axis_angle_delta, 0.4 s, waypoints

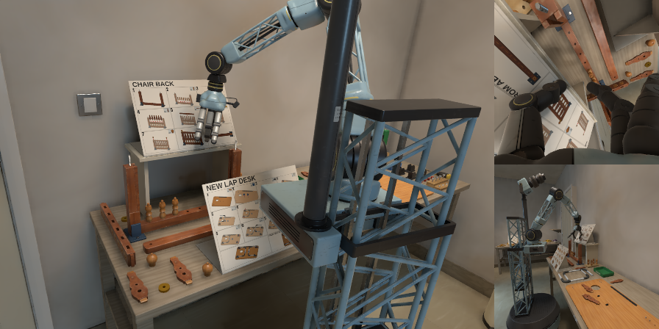R 603 267 1103, 1 13 -99, -93 36 4, 37, tips 0 -31 176, 30 123 159, 0 29 178, -30 124 157. Base. Camera -628 640 1469, 85 -38 -35, -39 -92 6

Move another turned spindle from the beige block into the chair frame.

position: 0.0 -15.7 -1.2; rotation: 0.69 -0.16 0.70 12.7; gripper: 3.7; thumb: 0.0 0.0 0.0; index: 0.0 0.2 -0.2; middle: 0.0 -0.1 0.0; ring: 0.0 0.0 0.0
base: 0.0 0.0 0.0
